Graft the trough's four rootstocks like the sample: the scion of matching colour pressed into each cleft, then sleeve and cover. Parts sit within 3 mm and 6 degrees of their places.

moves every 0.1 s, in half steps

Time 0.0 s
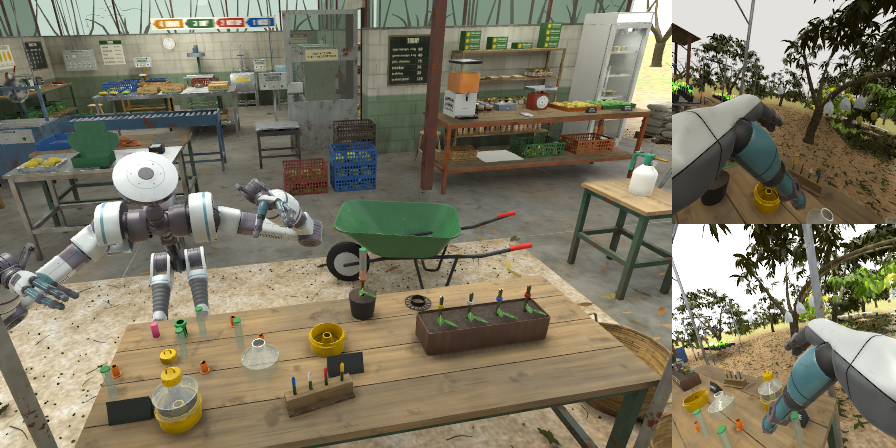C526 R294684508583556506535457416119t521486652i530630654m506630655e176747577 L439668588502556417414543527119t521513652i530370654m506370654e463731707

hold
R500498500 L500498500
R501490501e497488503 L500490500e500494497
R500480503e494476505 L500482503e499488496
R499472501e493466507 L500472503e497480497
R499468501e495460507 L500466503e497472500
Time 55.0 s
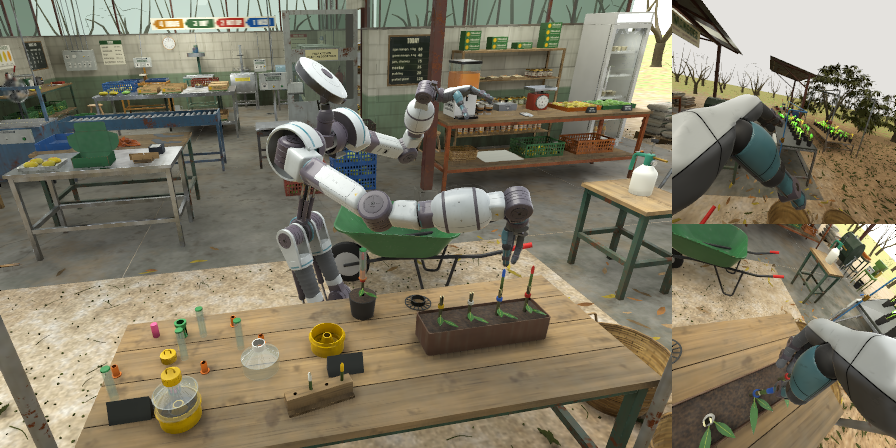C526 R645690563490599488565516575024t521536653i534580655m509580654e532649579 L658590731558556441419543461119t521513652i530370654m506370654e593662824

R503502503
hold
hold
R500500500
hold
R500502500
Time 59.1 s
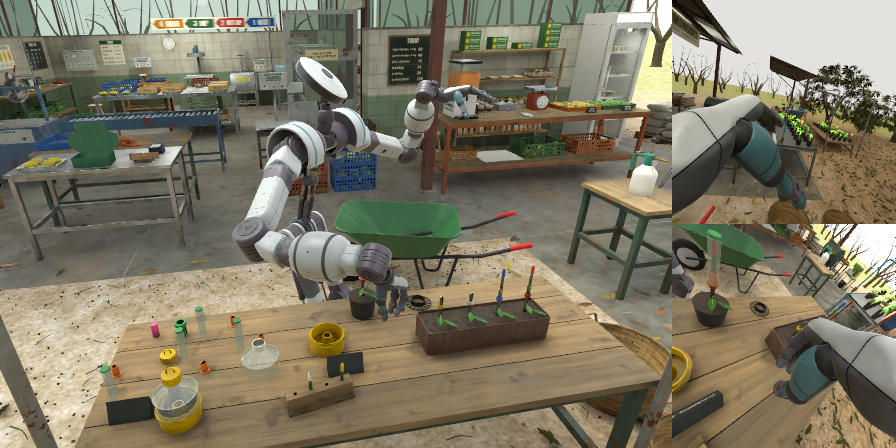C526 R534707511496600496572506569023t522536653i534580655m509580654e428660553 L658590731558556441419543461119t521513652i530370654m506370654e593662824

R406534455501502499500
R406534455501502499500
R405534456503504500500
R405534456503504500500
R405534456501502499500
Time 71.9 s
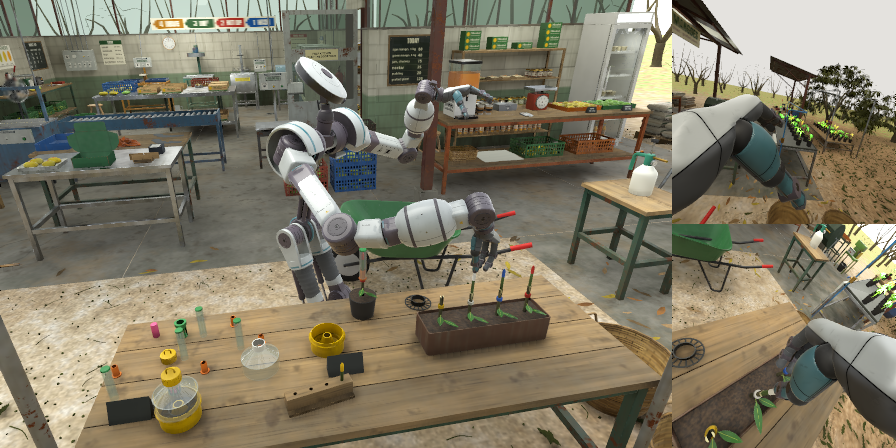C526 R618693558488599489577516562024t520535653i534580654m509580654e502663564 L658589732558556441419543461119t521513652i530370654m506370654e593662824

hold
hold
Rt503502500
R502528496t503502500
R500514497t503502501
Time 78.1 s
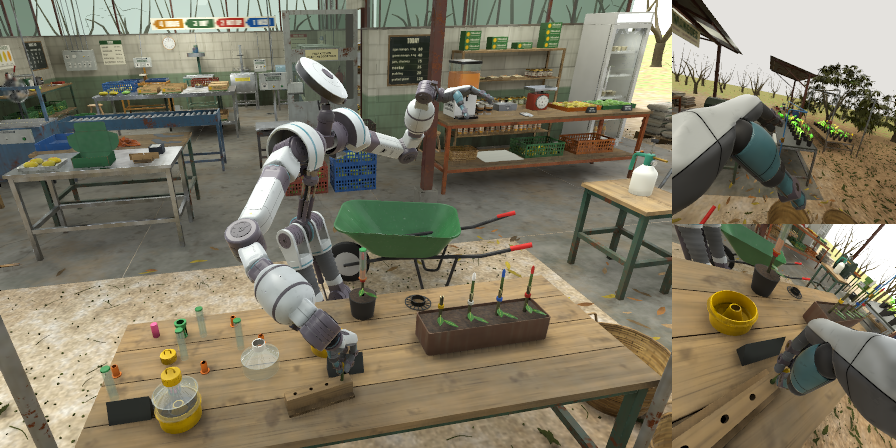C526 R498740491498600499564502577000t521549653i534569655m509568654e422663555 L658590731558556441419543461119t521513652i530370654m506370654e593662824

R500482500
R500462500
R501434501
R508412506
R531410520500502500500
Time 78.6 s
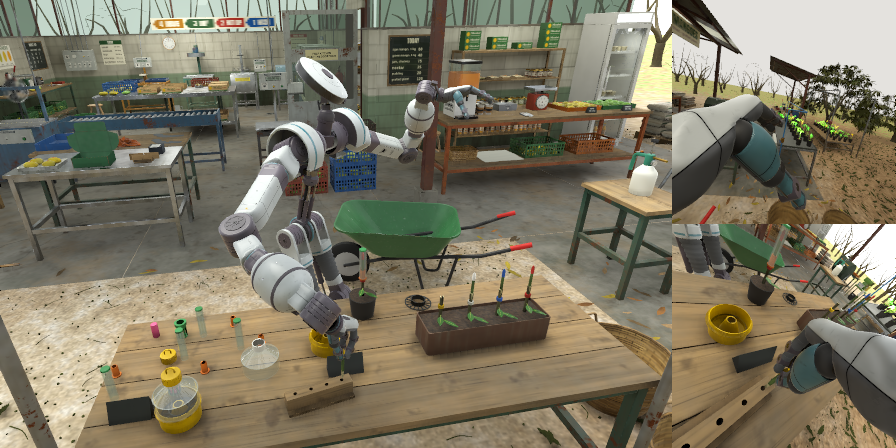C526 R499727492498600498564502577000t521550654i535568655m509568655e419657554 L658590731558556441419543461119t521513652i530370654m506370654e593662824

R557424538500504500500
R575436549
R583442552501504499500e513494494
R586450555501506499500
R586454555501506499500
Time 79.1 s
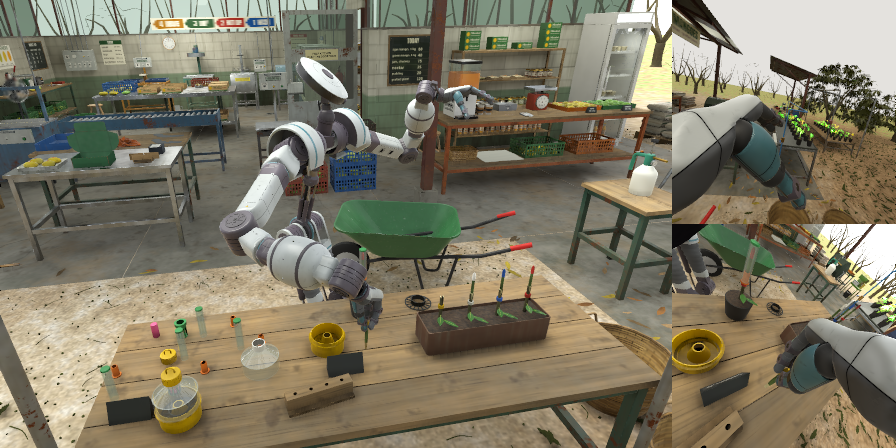C526 R520708505498600498567503574000t521550654i535568655m509568655e420655553 L658590731558556441419543461119t521513652i530370654m506370654e594662824

R587458556501506499500
R588460558501506499500
R590464559501506499500
R591464558502506496500
R591466558500506497500e553514496
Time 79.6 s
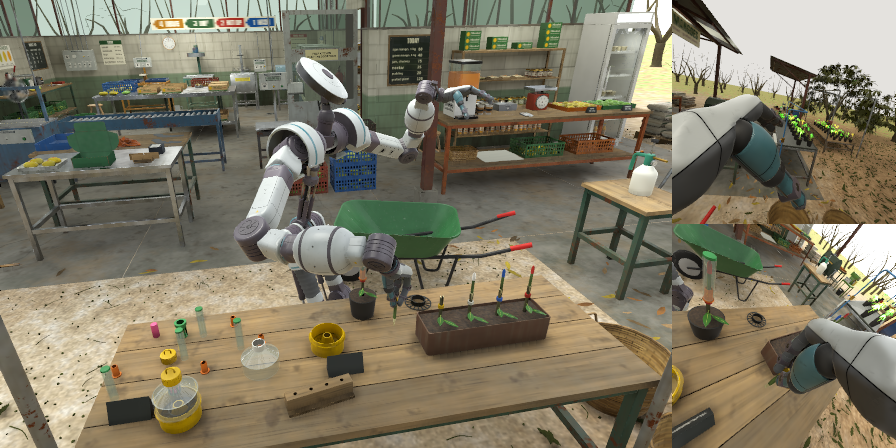C526 R544698521499600499571501570000t521550654i535568655m509568655e431659552 L658590731558556441419543461119t521513652i530370654m506370654e594662824

R590466559501504499500e558512497
R590468559501506499500
R591474561500506497500
R593476560500506497500
R593478560
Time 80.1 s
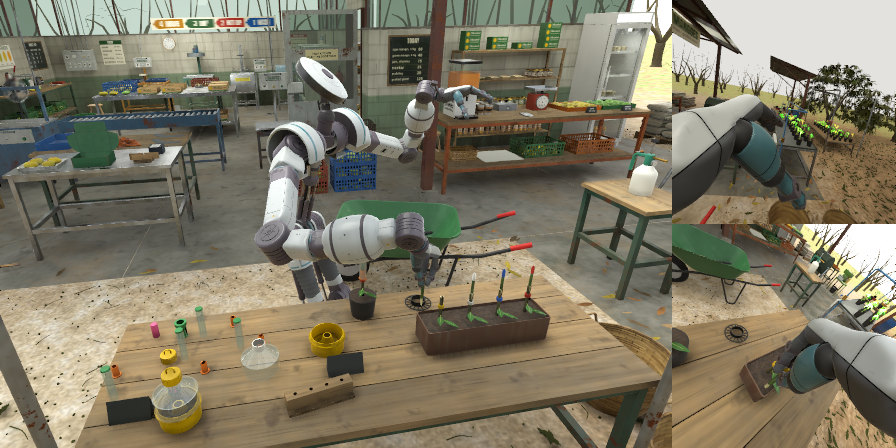C526 R568691536499600500575501567000t521550654i535568655m509568655e449663551 L658590731558556441419543461119t521513652i530370654m506370654e594662824

R590484559501504499500
R583490555500506497500
R564494542
R544496528499502499500
R522496513
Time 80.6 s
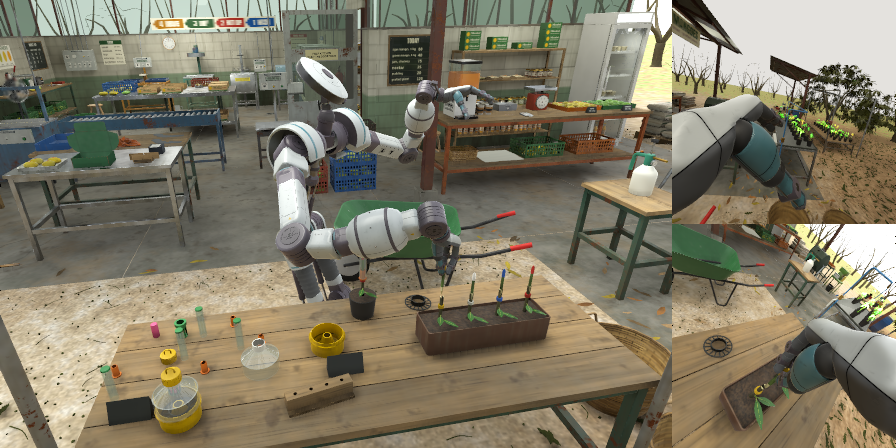C526 R585689547500600500576500564000t521550654i535568655m509568655e465667553 L658590731558556441419543461119t521513652i530370654m506370654e594662824

hold
hold
hold
R497504500503504497500
R497510500504508496500
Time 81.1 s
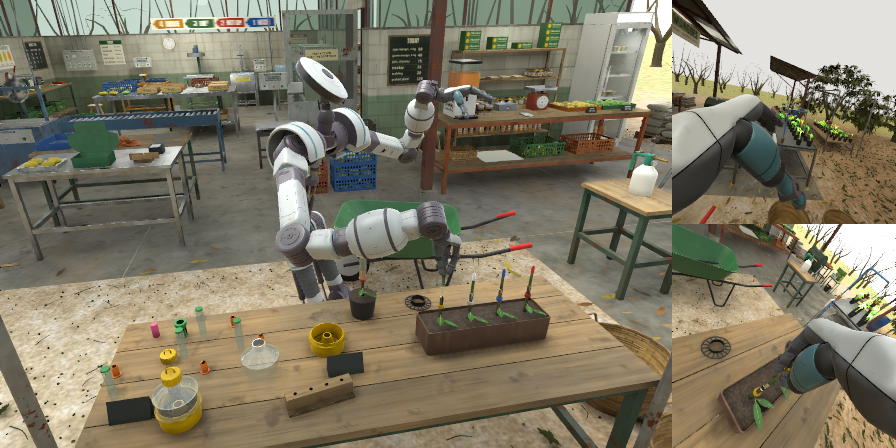C526 R585689548501600501578499563000t521550654i535568655m509568655e465667554 L658590731558556441419543461119t521513652i530370654m506370654e593662824

R497520497504508496500
R497526497503506497500
R499534499e487506503
R500536500
R500528500
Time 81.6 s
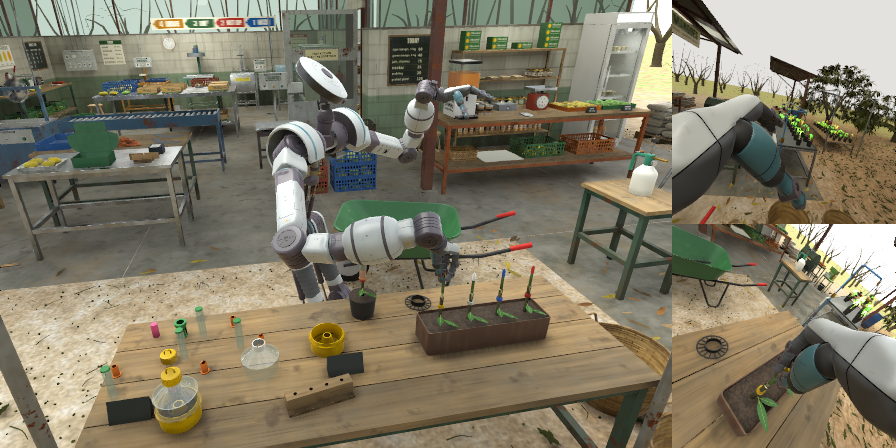C526 R585696547503600503580496560000t521550654i535568655m509568655e461669555 L658589731558556441419543461119t521513652i530370654m506370654e593662824

R499522501
R500512500
R500506500
R500504500t500500499i499500499m500501499
Rt500492500i499507500m500507500
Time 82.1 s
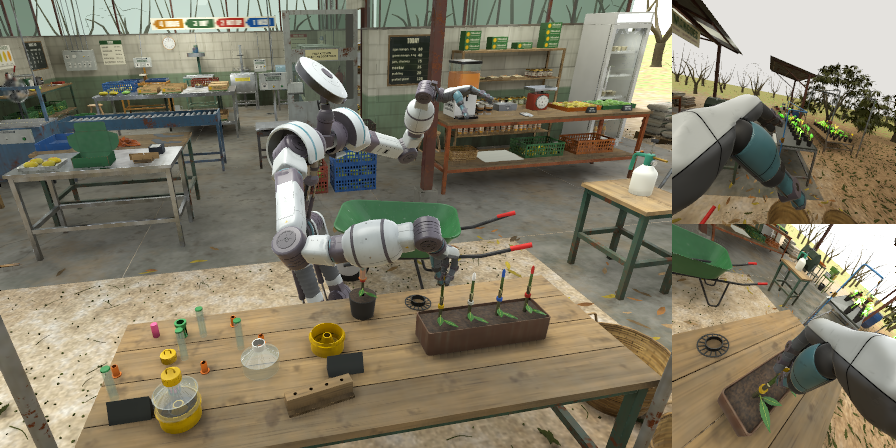C526 R585699547503600503580496560000t521550654i535568655m509568655e461671555 L658590731558556441419543461119t521513652i530370654m506370654e593662824

Rt500487500i500511500m500511500
Rt500487500i500511500m500512501
Ri499508500m500510501
R500500500i499503500m500504500
Ri499500500m500500499
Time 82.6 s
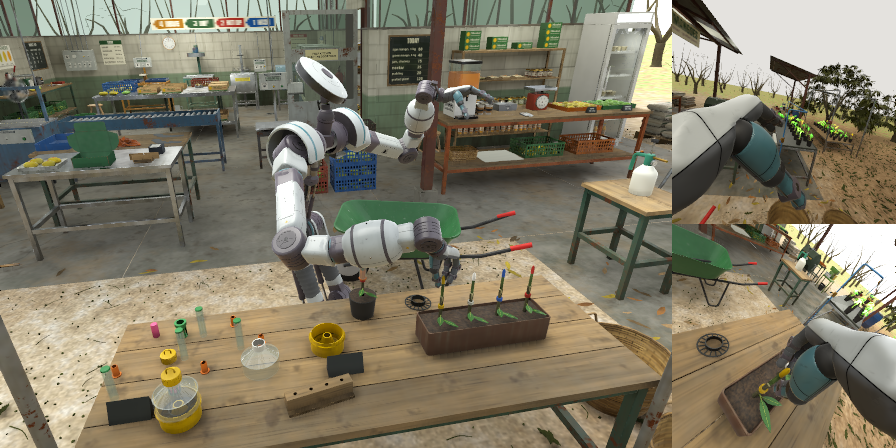C526 R585699547503600503580496560025t521536653i533581655m509582655e461671555 L658590731558556441419543461119t521513652i530370654m506370654e593662824

Ri500498500m500498500
R500496500
R500490500m500499500
R500476500
R501464501
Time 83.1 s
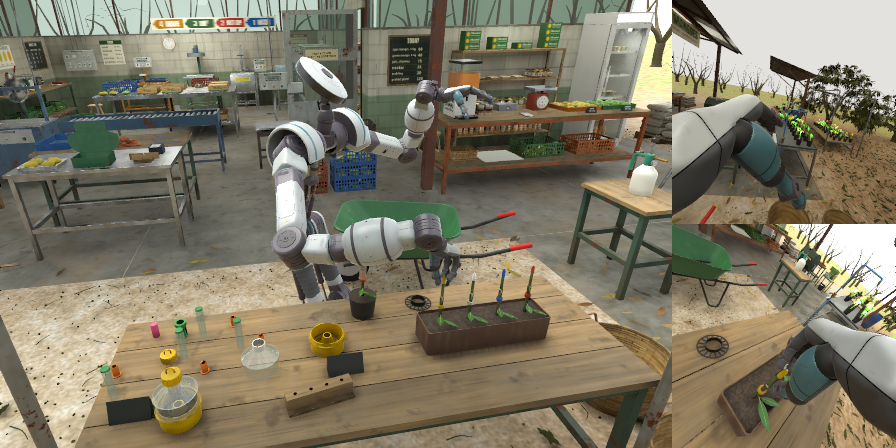C526 R585696547503600502580496560023t521536653i533579655m509579654e461670555 L658590731558556441419543461119t521513652i530370654m506370654e593662824

R509460508494500508500
R522466516488500516500
R534478526484500522500
R538492531484502522500
R526500520488502513500
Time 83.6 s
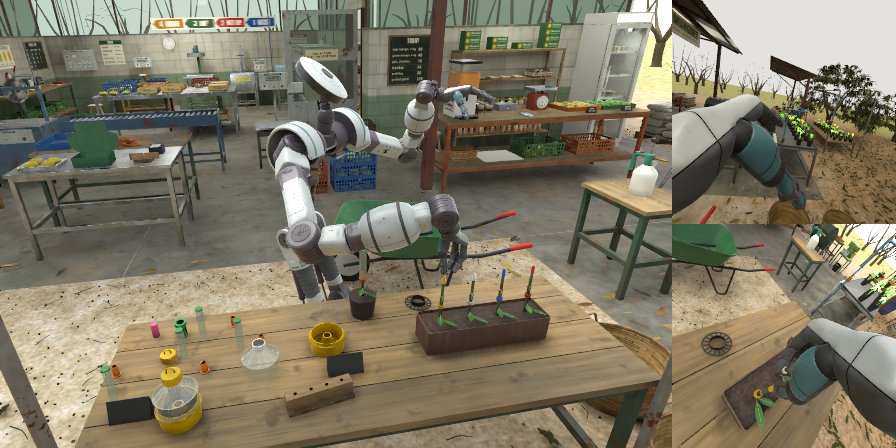C526 R591690552488599492579515559023t521536653i533579655m509579654e473665554 L658590732558556441419543461119t521513652i530370654m506370654e593662824

hold
hold
hold
hold
hold
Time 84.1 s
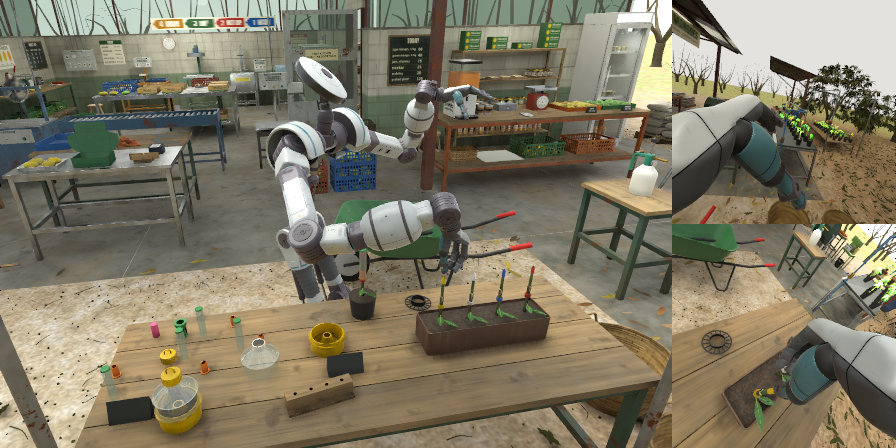C526 R591690552487599491580516559023t521536653i533579655m509580654e475664554 L658590731558556441419543461119t521513652i530370654m506370654e593662824

R504500502
R504500502
hold
hold
hold
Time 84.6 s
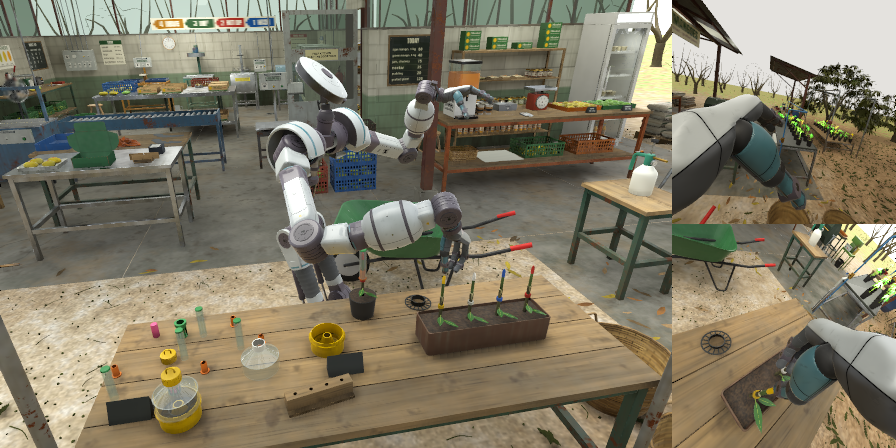C526 R592690553487599491579516559023t521536653i533579655m509580654e475664554 L658590731558556441419543461119t521513652i530370654m506370654e593662824

hold
R500514500
R500526500500498500500
R497538500
R496538498
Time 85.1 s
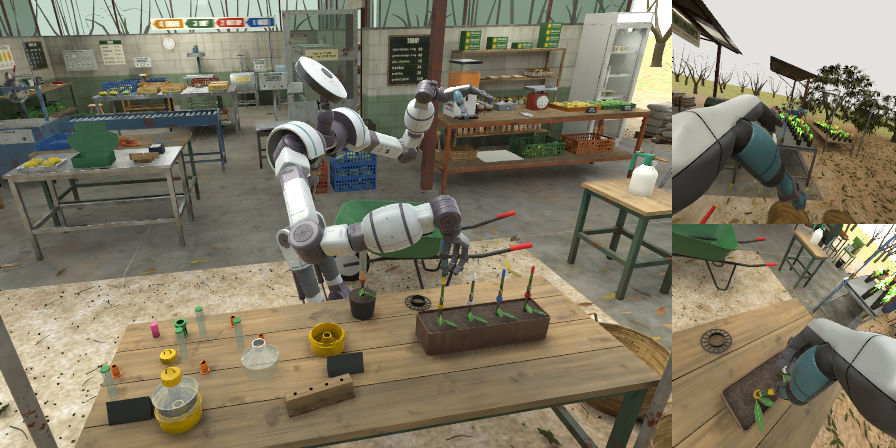C526 R592693553488599490579516559024t521535653i533579655m509580654e475665555 L658590732558556441419543461119t521513652i530370654m506370654e593662824

R496542498t500501500
hold
Rt503502500
Rt503502501
R502530496t504502501
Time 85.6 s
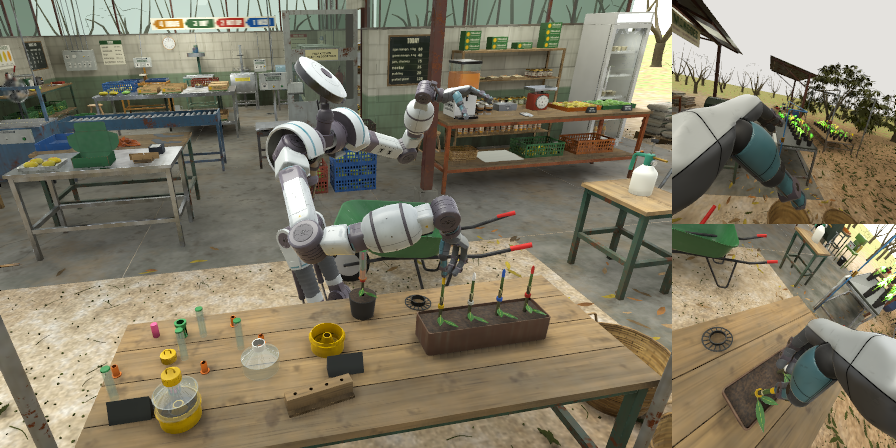C526 R591694553487598489579517559024t520535653i533579655m509580654e475666555 L658590732558556441419543461119t521513652i530370654m506370654e593662824

R502516496
R500498494504500499500
R500468494t503502501
R500438497
R499430501
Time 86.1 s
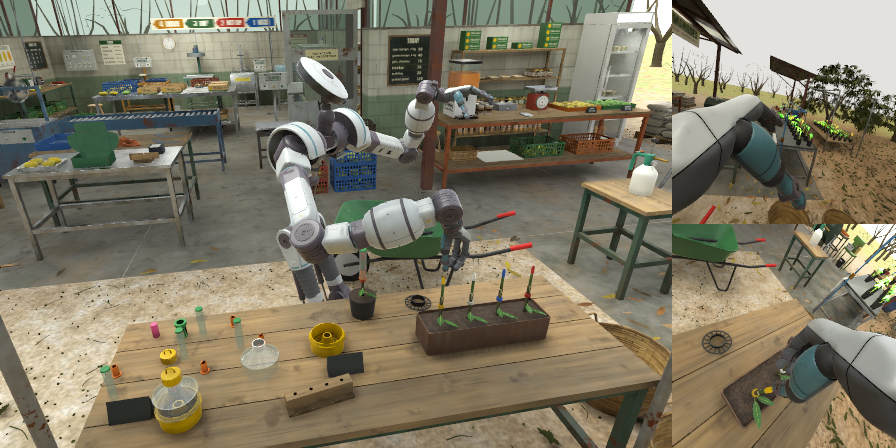C526 R592685552487599490579516559022t523537654i533579655m509580654e476663554 L658590731558556441419543461119t521513652i530370654m506370654e594662824

R498450504t499499499
R500478503
R501494499t498499499
hold
hold
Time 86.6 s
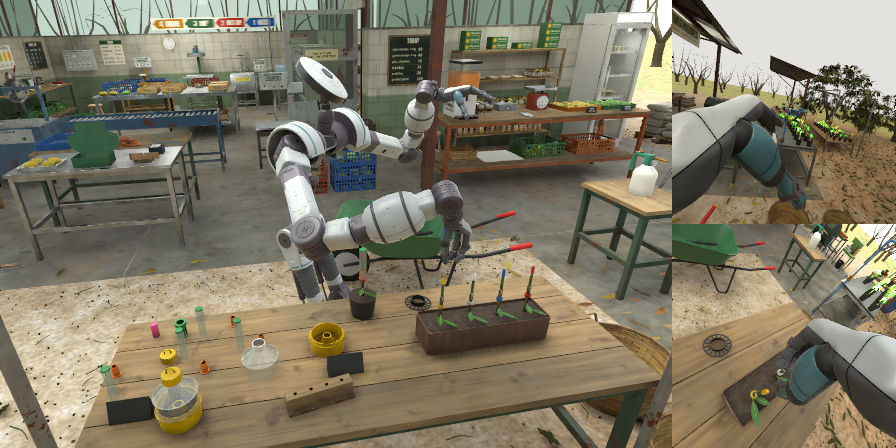C526 R591681552487599491579516559023t521536653i533579655m509580654e477661553 L658590731558556441419543461119t521513652i530370654m506370654e593662824

hold
hold
R499502501
R497502500
hold
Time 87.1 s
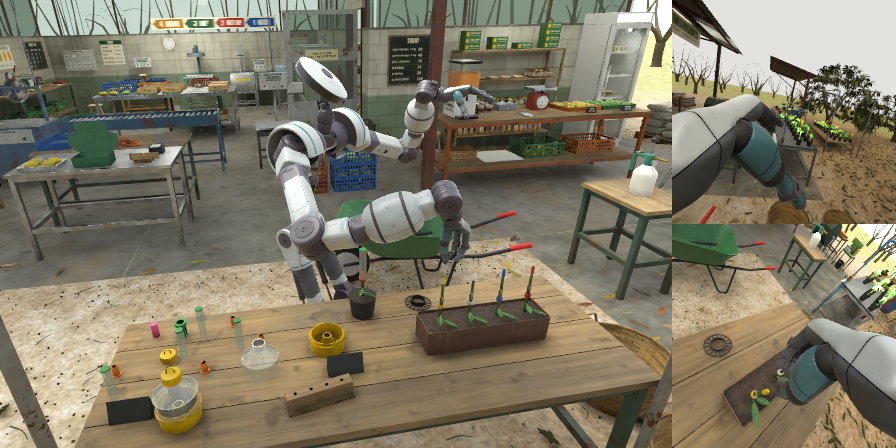C526 R591681552487599490579516559023t521536653i533579655m509580654e477661553 L658590732558556441419543461119t521513652i530370654m506370654e593662824

hold
hold
hold
B500501496
B501503486
R500502500 B503505470
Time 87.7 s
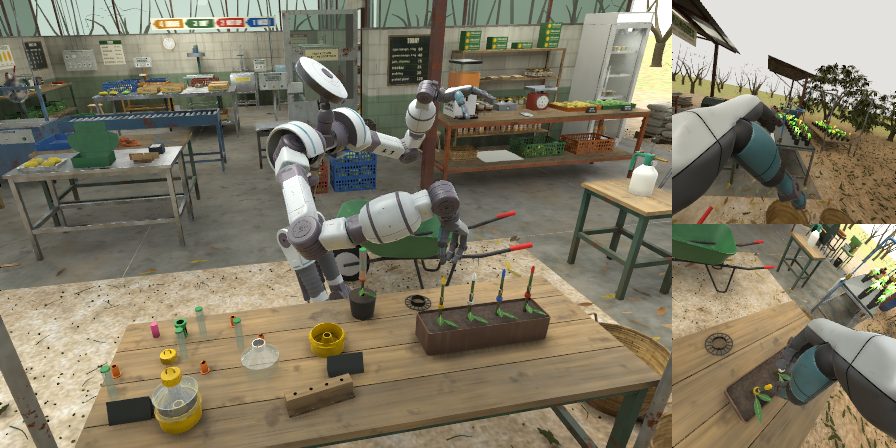C526 R587681550487599491581516557023t521536653i533579655m509580654e474661554 L659590727557556439418543463119t521513652i530370654m506370654e595662823

B505508454
B507511442
B508513434
B509513428
B509513427
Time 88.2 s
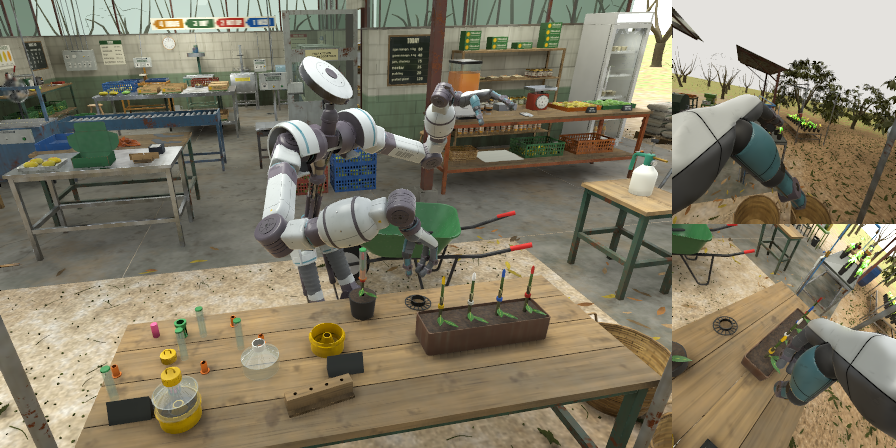C526 R554681531485599494591516537023t521536653i533579655m509580654e447661560 L665590687541556428411543483119t521513652i530370654m506370654e622662797

B508513430
B507512437
B506510447
B504507461
B503504476
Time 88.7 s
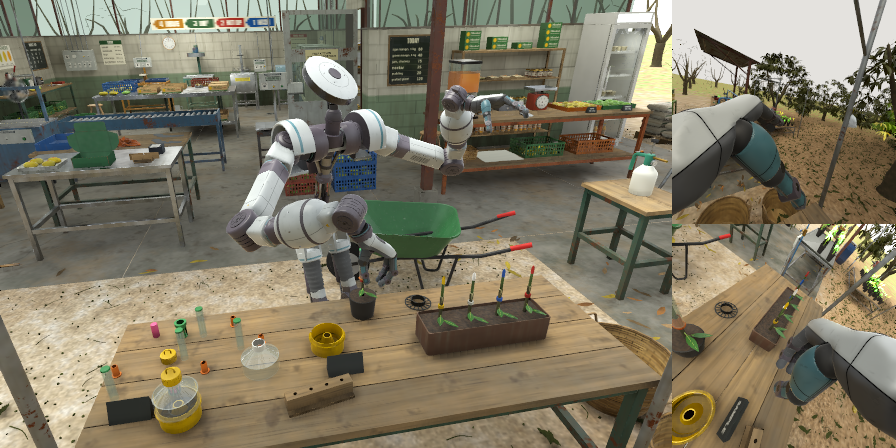C526 R524681521485599497597516520023t521536653i533579655m509580654e421661571 L662590654527556422410543499119t521513652i530370654m506370654e643662766

hold
hold
hold
hold
hold
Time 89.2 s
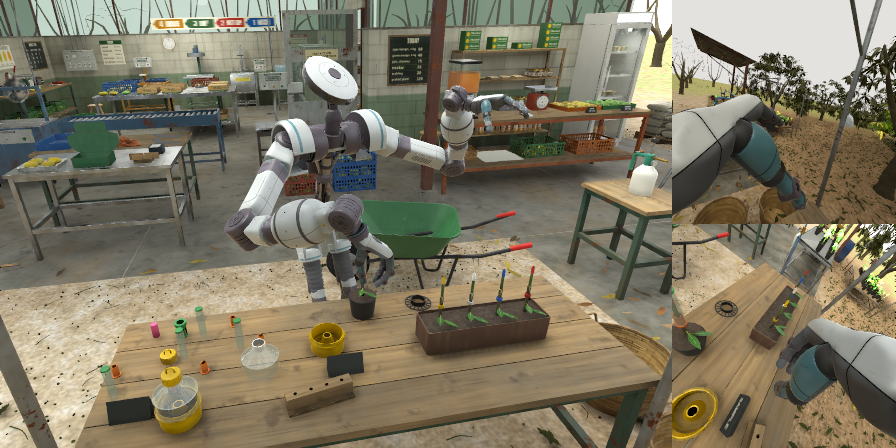C526 R522681521484599497597516518023t521536653i533579655m509580654e420661572 L661590652526556421410543501119t521513652i530370654m506370654e644662763

hold
R487504506499502499500t500497500i500503500m500503500
R468510515499504499500t500495500i500505500m500505500
R440518526496508498500
R421524535495510497500
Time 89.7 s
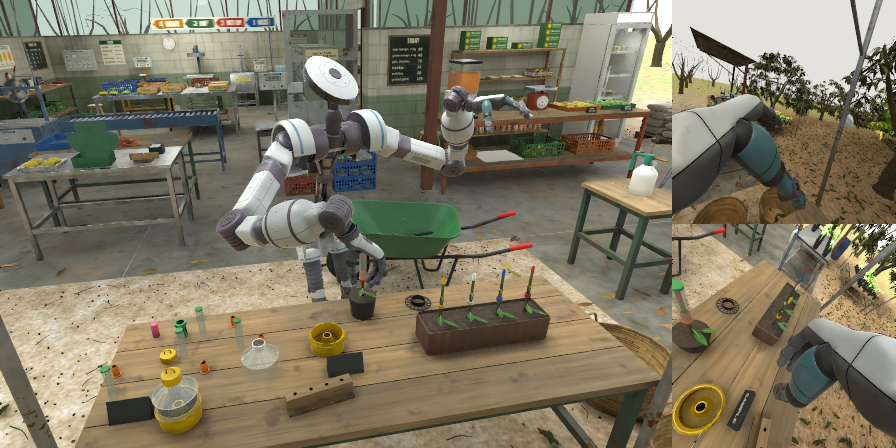C526 R513684525485599495598516514032t521532653i533584655m509584654e411662575 L662590651526556421410543501119t521513652i530370654m506370654e644662763

R408530541495512497500
R405532544495512497500
R405534544495512497500
R407538542495512497500
R407542542495512497500
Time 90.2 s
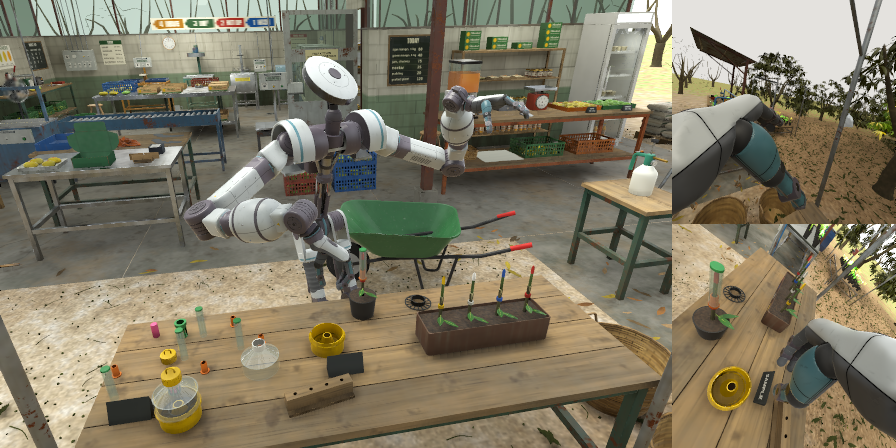C526 R489692536487599490599513502032t521532653i533584655m509584654e379659590 L661590651526556421410543501119t521513652i530370654m506370654e644662763

R407544542495514497500e379420572
R408544541493514495500
R413542540493512495500
R417544539495510497500
R421542538495510497500
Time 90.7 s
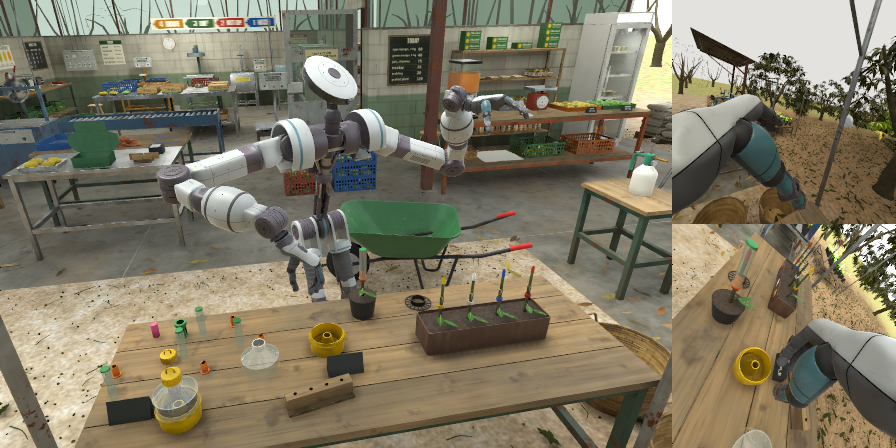C526 R466704546489598485599510490033t521532653i533584655m509584654e352631608 L661590652526556421410543501119t521513652i530370654m506370654e644662763

R418544537495512497500
R414546539495512497500e485350537
R411546541495512497500e492378536
R408548541495512497500e493408538
R410544537493512495500e494428535
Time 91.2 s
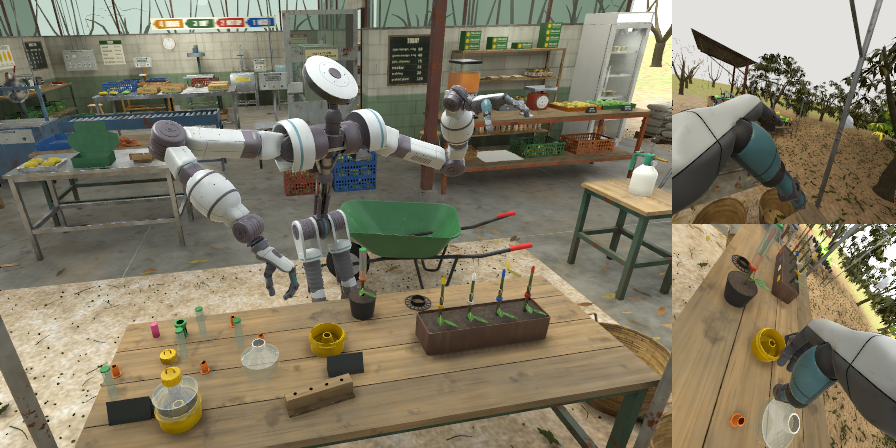C526 R445714555489597480598507480033t521532653i533584655m509584654e347594618 L661589652526555421410543501119t521513652i530370654m506370654e644662763

R412554543495514497500e491460535
R423540533493512498500e480482541
R437538532496508498500e473510542
R446530524496508498500e470520545
R447534525496508498500
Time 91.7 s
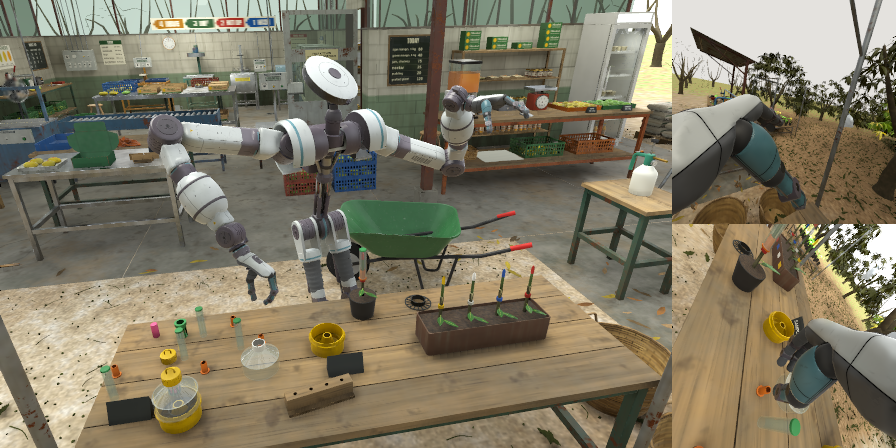C526 R425726565490597477595502469033t521532653i533584655m509584654e342591629 L661590651526556421410543501119t521514652i530370654m506370654e644662763

R447536525496506498500
R446536524497506500500
R445538525497508500500e476528545
R446538524496508498500e474532549
R445540525496508498500e474536555
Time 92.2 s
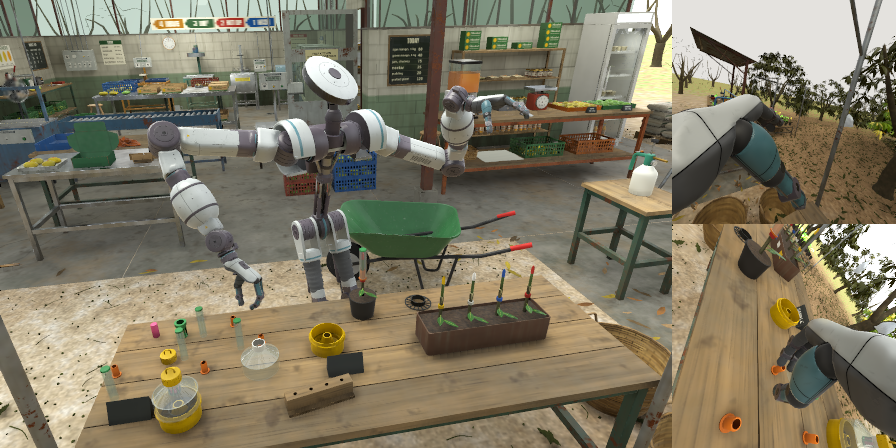C526 R412735570490596474593499464033t521532653i533584655m509584654e335598641 L661590651526556421410543501119t521514652i530370654m506370654e644662763

R443540526496508498500
R440544529494508500500
R439542527494508500500
R447538525497506500500
R461528519499504499500 L500500500
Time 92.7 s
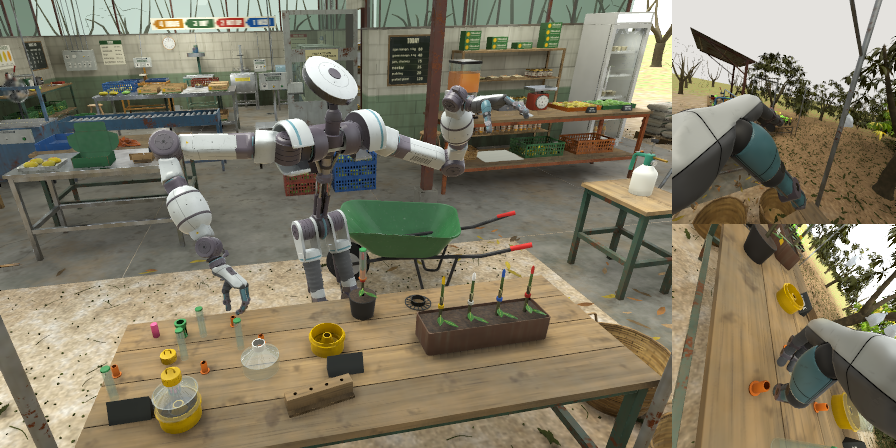C526 R396746578490595471590496457033t521532653i533584655m509584654e328610658 L661590652526556421410543501119t521514652i530370654m506370654e644662763

R480516510
R493506504500502500500
hold
R500500500
hold
hold
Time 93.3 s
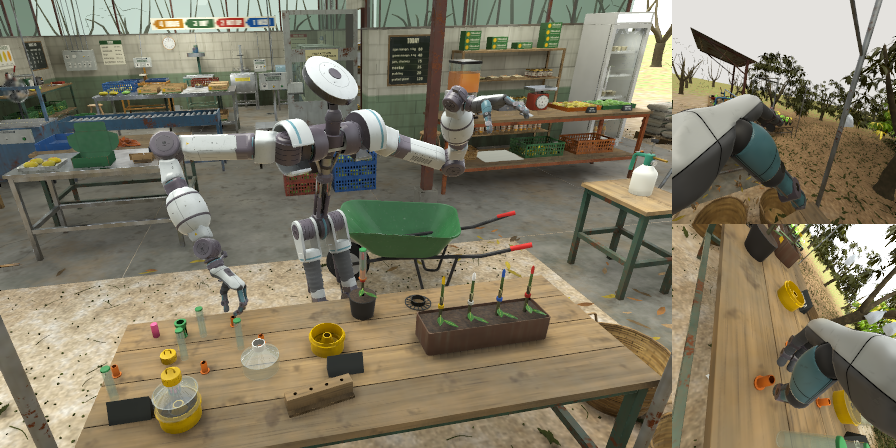C526 R394748579490595471590496456033t521532653i533584655m509584654e328612661 L661590652526556421410543501119t521514652i530370654m506370654e644662763

R501500499
R500498497
R500498497
hold
hold
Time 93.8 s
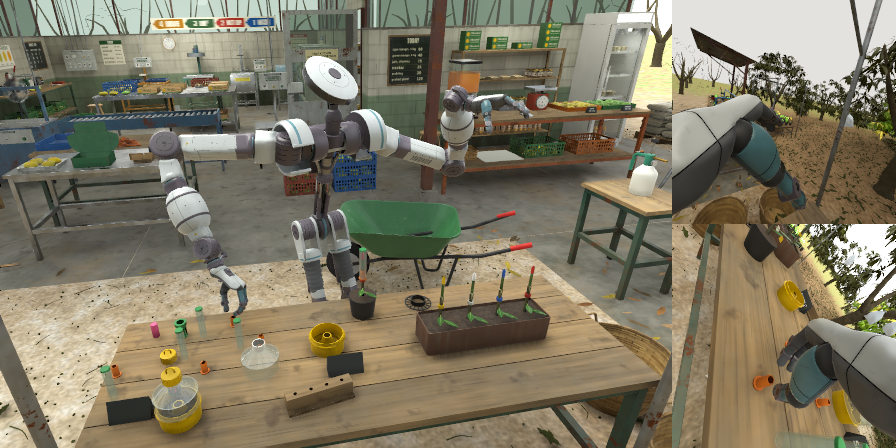C526 R394748578490595471590496456033t521532653i533584655m509584654e328611661 L661590651526556421410543501119t521514652i530370654m506370654e644662763

R500514500
R499530501
R500540503499500501500
R500544503t500502500i500497500m500498500
R501540501t500505500i500494500m500495500
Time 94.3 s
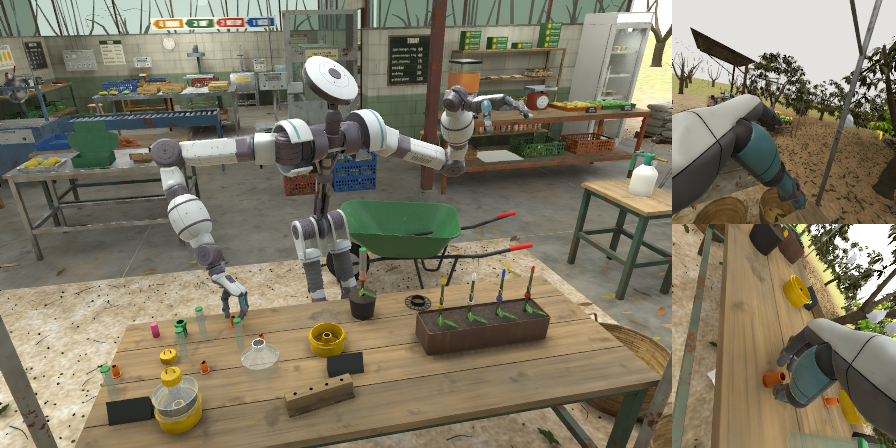C526 R394755579489595470590496456032t521532653i533584655m509584654e327619662 L661590651526556421410543501119t521514652i530370654m506370654e644662763

R500530500
R500516500t500504500i500494499m500495500
Rt500503500i500494499m500495500
Rt500503500i500495500m500495500
Rt500503500i500496500m500495500
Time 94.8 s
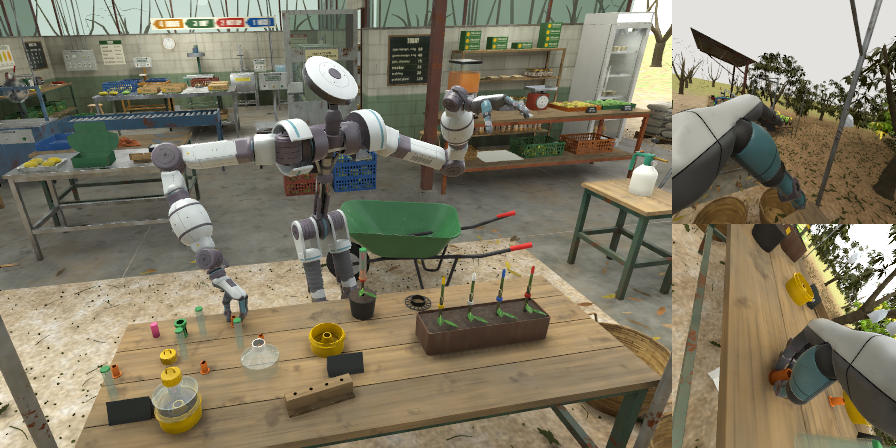C526 R394760579489595470590496456017t521538653i534574655m509576654e328623661 L661590651526556421410543501119t521514652i530370654m506370654e644662763

Rt500501500i500499500m500495500
Rt500499500i500501500m500495500
Rm500495500
Rt500501500i500499500m500499500
R500498500t500506499i500498499m500499499
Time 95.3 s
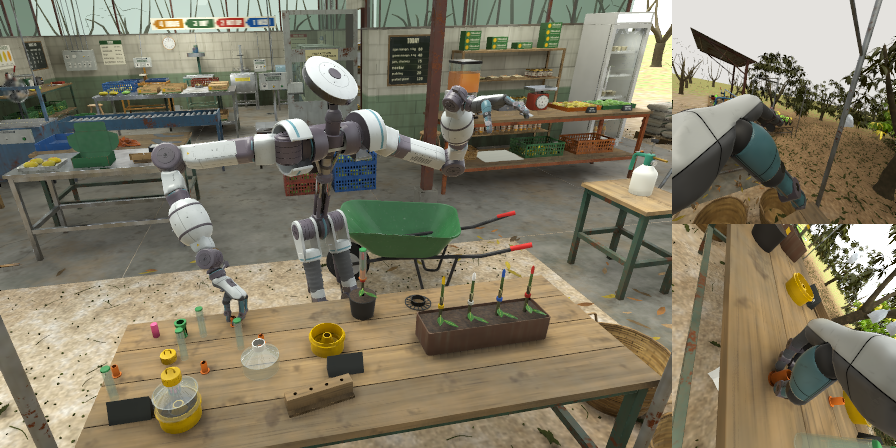C526 R394759579489595470590496456016t521536653i534575655m509570655e328623661 L661590651526556421410543501119t521514652i530370654m506370654e644662763

R500484500t501508499i500497499
R506468500m499498499
R527452497500496500500i499497500m499497499
R554442492500492500500t500506498i499496499m499496498
R577444488500488500500t500507498i499495499
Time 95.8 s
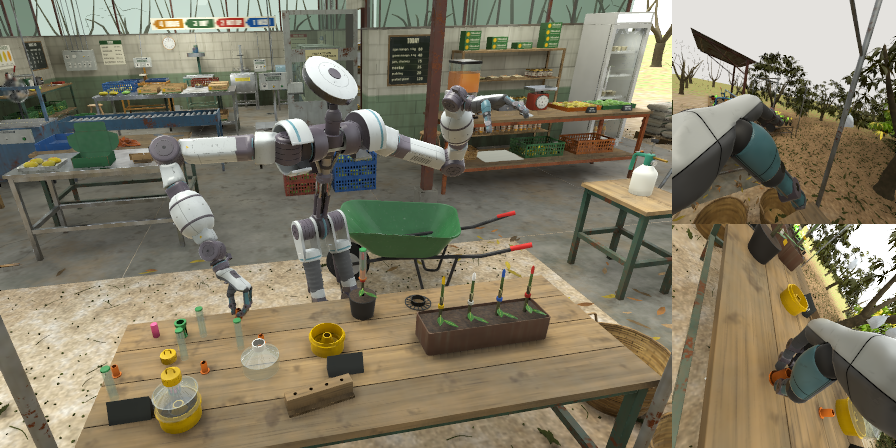C526 R402748578491595469592496460012t522540653i533574655m509571654e328616659 L661590652526556421410543501119t521514652i530370654m506370654e644662763

R592452486500486500500t500508497m500496498e515466436
R596454485500486500500t500509498e520472429
R599454485500486500500i499495499m500496499
R597456486500486500500i499494498
R597456486501486499500
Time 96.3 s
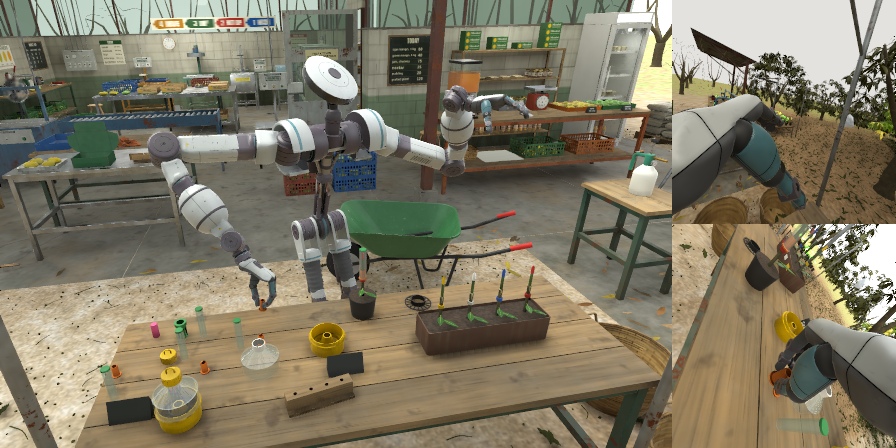C526 R425737574494595469596497471011t522540653i534573655m509571654e333608641 L661590651526556421410543501119t521514652i530370654m506370654e644662763

R596456485501486499500t500509497
R596456485500486500500t500510497
R597458483499484499500m500496498
R599460485499484499500
R599462485499484499500
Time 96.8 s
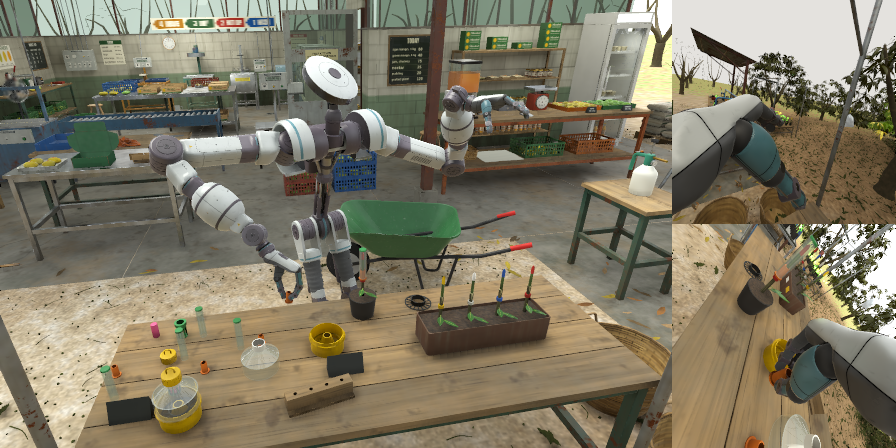C526 R453725569499595468599497485011t521540653i534573655m509570654e341609624 L661590651526556421410543501119t521514652i530370654m506370654e644662763

R599462485499484499500
R600464484500484500500
R600464484500484500500
R600464484500484497500
R600464484499484499500t500511497m500495498
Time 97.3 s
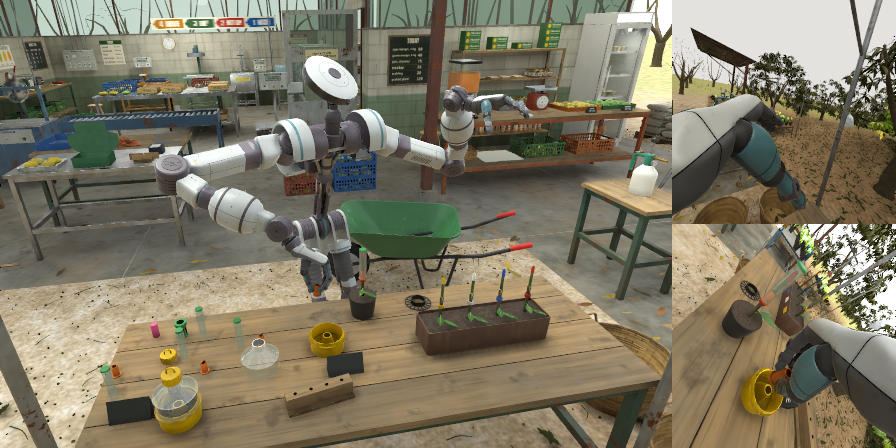C526 R477717566503595469600496499011t521540653i534573655m509570654e349623611 L661590651526556421410543501119t521514652i530370654m506370654e644662763

R600464484499486499500
R602464482500486500500e562562437
R600464484500484500500e568554438
R600464484499484499500e572550439
R600464484499486499500e580546440
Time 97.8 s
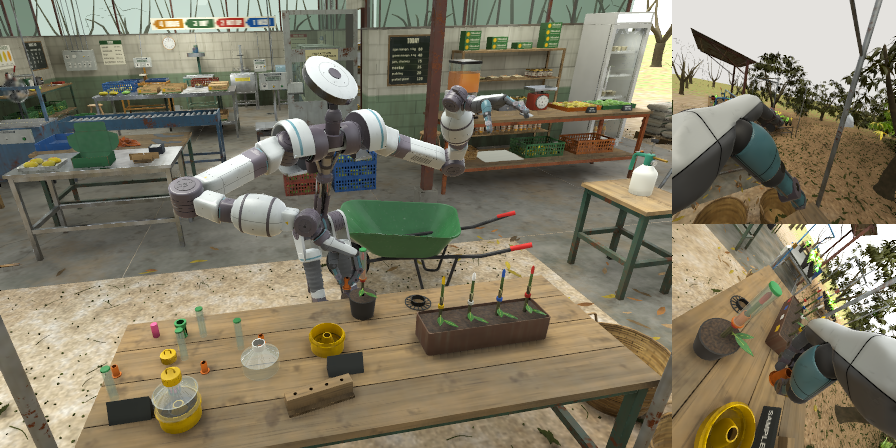C526 R507706561508595469599496514011t521540653i534573655m509570654e365639595 L661590651526556421410543501119t521514652i530370654m506370654e644662763

R599468485500486500500
R600462484499484499500
R602466485500484500500
R602468485500484500500
R603468484499484499500
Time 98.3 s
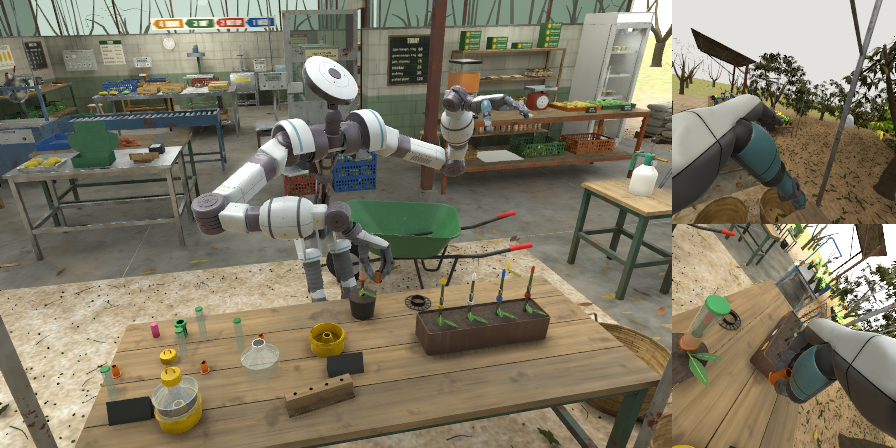C526 R534698557512595471596496528011t521540653i534573655m509570654e389649580 L661590651526556421410543501119t521514652i530370654m506370654e644662763

R602470482499484499500
R603472484500486500500
R603474484500486500500e607506464
R603476484499486499500e607500467
R603476484499484499500
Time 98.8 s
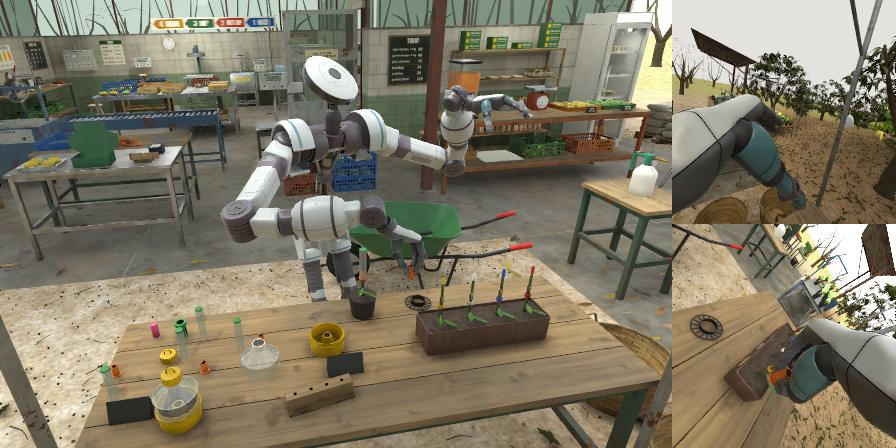C526 R559691553516595473592496540011t521540653i534573655m509570654e417652570 L661590651526556421410543501119t521514652i530370654m506370654e644662763

R602478485499484499500
R600476484499486499500
R592480486499488499500
R569486490500490500500
R546488492497494500500
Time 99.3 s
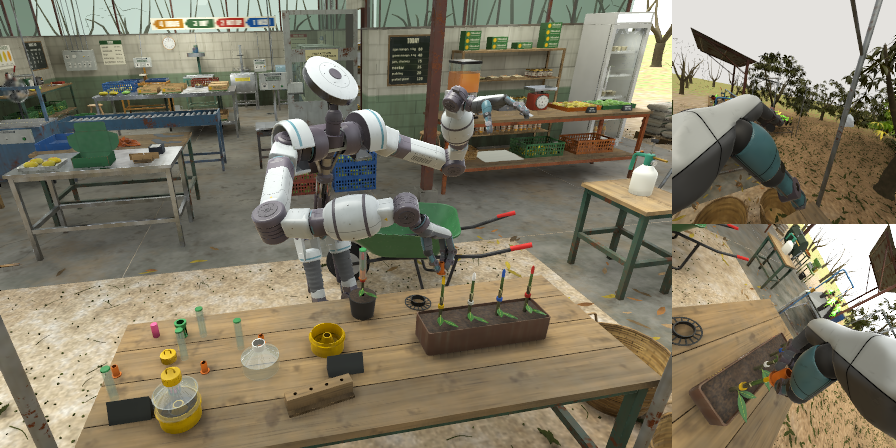C526 R584686549519595476586496551011t521540653i534573655m509570654e443652566 L662590651526556421410543501119t521514652i530370654m506370654e644662763

R523492496499496499500
hold
hold
hold
R499504499504500502500
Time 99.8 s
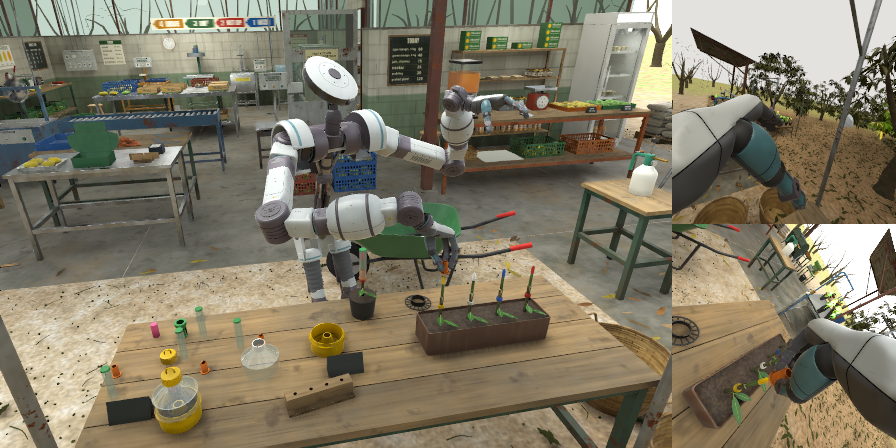C526 R586685549520595476585495553011t521540653i534573655m509570654e447651566 L661590651526556421410543501119t521514652i530370654m506370654e644662763

R500508497510500505500
R499516496512500508500
R500524497514500507500
R500544497510500505500e510512505
R501564499e502522509
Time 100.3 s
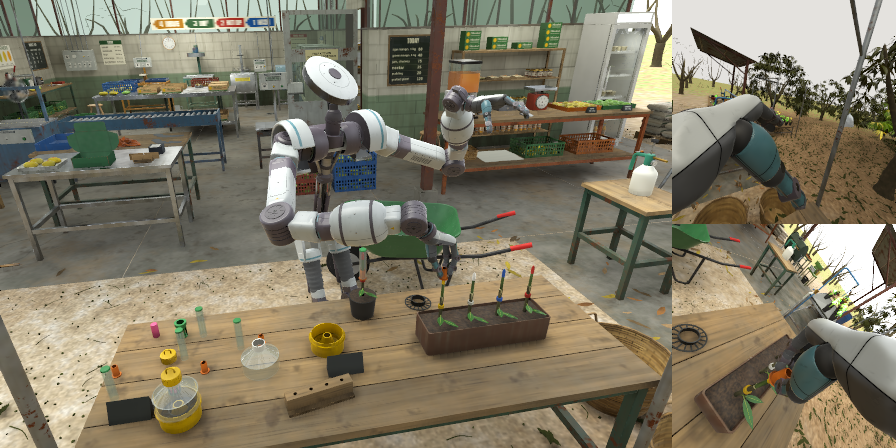C526 R586693548515598485585495552011t521540653i534573655m509570654e450653567 L661590651526556421410543501119t521514652i530370654m506370654e644662763

R500574500e498530510
R499576501e496534511
R500560500e498528510
R500542500e498518507
R500530500
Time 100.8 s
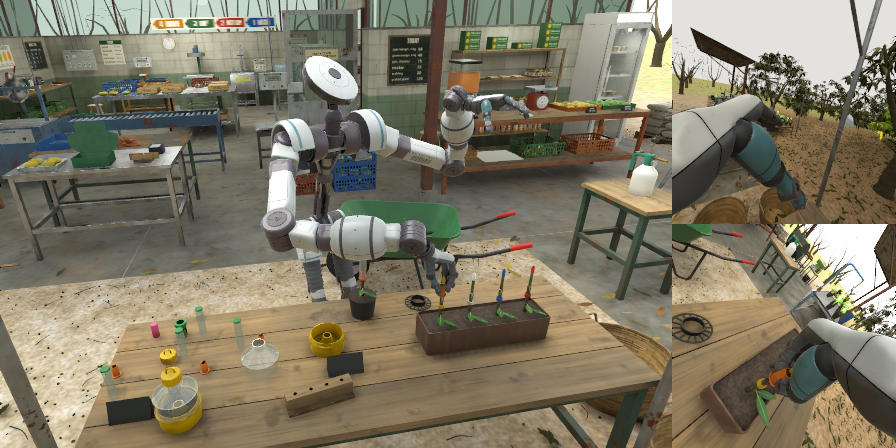C526 R585709548515598485585495552011t521540653i534573655m509570654e450660569 L661590651526556421410543501119t521514652i530370654m506370654e644662763

R500524500
R500512500
hold
hold
hold
